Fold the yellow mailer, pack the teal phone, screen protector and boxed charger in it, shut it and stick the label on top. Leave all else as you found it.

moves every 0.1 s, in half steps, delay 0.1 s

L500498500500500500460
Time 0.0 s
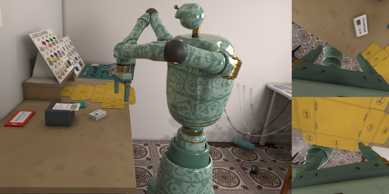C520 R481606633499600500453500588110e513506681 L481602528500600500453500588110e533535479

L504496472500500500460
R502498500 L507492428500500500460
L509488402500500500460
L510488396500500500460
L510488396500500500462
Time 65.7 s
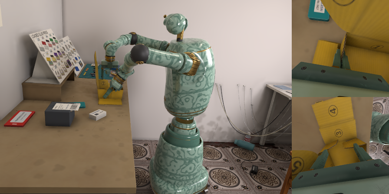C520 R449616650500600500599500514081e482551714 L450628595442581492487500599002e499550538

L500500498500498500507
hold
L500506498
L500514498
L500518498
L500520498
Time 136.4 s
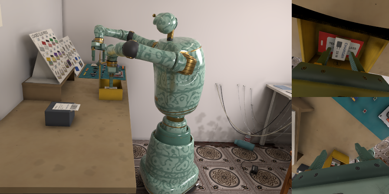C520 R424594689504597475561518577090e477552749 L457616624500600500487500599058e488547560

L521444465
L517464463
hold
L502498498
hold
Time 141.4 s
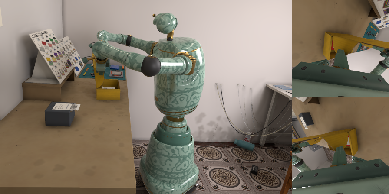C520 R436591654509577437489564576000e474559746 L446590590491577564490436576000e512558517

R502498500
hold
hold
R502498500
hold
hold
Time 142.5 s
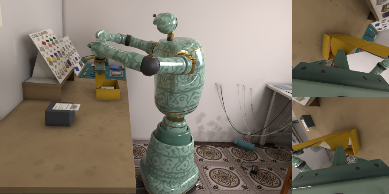C520 R433590652509577436495564577000e472559745 L443590590490576564483435575000e511558518

R466500475503512486500e475488464 L468498504501482488500
R484500477 L481498513501488492500
R500498478500504500500 L494498522
R505498482 L500498520
R507498486 L503498516
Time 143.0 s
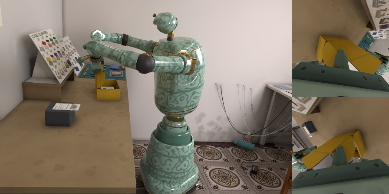C520 R427590646510577437505563578000e467557737 L437590593490577563470437572000e506557523

R507498490 L503500512
R506500494 L505500508
R512500499 L510500503
R520498504 L520498504
R534498507 L534498507
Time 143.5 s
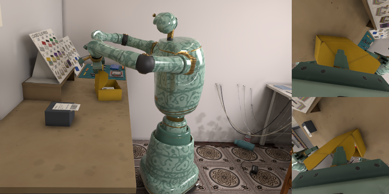C520 R429590645510577437505563578000e467557737 L438590595490577563470437572000e506558523

R544500507 L544500507e524496476
R554508508 L554506508e528502472
R559516511500498500500 L560514509502502502500e532508470
R559524513500494504500 L559524511500506504500
R557532512497488508500 L559532511499512508500
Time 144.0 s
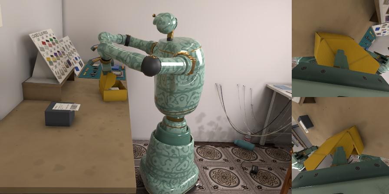C520 R442593647510577437503563577000e472559744 L452593597489576563472436572000e513558517

R551540510497486510500 L551540510499514510500
R546546508499486510500 L546546508497514510500
R540552507499488508500 L540552505497512510500
R532554506500492506500 L534554505500508506500
R522550504500496504500 L522550504500504502500
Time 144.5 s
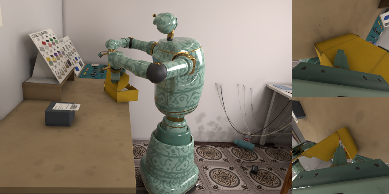C520 R455606649511577437489564576000e478564750 L464606599489577563486436575000e519564511

R514540507 L516542499
R505518518 L511520485
R492496527 L510492473
R466480527504500500500e506484506 L506454474494500500500
R442472524506498502500 L504426480488500499500
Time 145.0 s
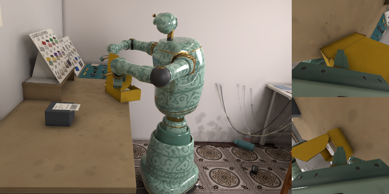C520 R455611654510577437487564576000e481566753 L468610595489577563487436576000e524568509

R431470515504496504500 L505416488486500499500
R429468507502494504500 L514416497486500499500
R432466501500494504500 L525418508486498499500e497438510
R442470500500494506500 L531422516486498501500
R466484499 L533426521486498503500
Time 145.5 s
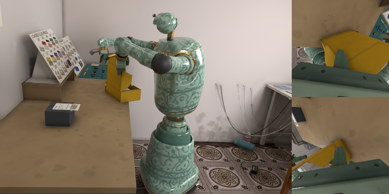C520 R436603657511579439482562576000e476562748 L472588594489585552486447583000e524553510

L531436520488498503500
L519462511
L508488505498500500500
hold
hold
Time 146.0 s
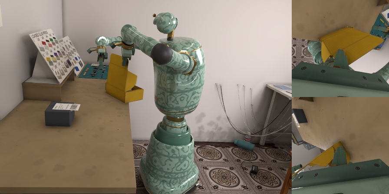C520 R434602657510579439480561576000e474562746 L477577597487588545486453587000e523543513

hold
R537500511514496497540 L475500480
R575502520530490496540 L451502460502500498500
R585502519536486499530 L443508458506500498500
R581504512534486503500 L441518463508498499500
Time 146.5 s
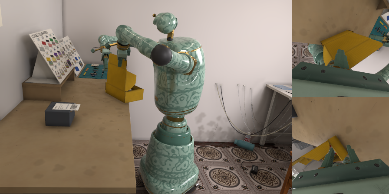C520 R444602659514586452477550583045e475560747 L470577592488588547485452586000e523545512

R568510497527484512500 L440526469508498497500
R556514482523480520500 L440528473510498495500
R548514474520480524500e473472460 L440528473512496497500
R542516471518480525500e471470454 L444530474512496497500
R540516473518478523500 L452526478510498497500
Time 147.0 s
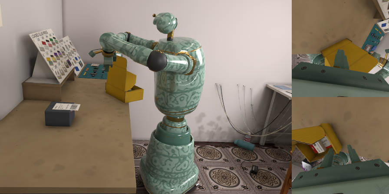C520 R460605655505597476457524587044e471553742 L453585584490583556481444581000e518552513

R538518475518478521500 L459520483508498499500
R530524474516476521500 L467516485506498498500
R522526478515474517500 L475512488504498498500
R513514487509484509500 L486508493
R506504496 L496502498
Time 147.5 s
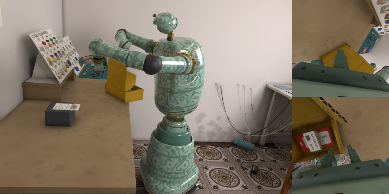C520 R468612648490599491437501577044e462547726 L443590579492579561479439576000e513556516

hold
R502498500500500500500
R500498500
R500504500
R500524498
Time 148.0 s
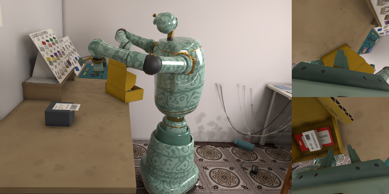C520 R468612648489599491436500577044e461547724 L443590579492579561479439576000e513556517

R500544496
R500546498 L500498500502500500500
R502536498
R502520498
hold
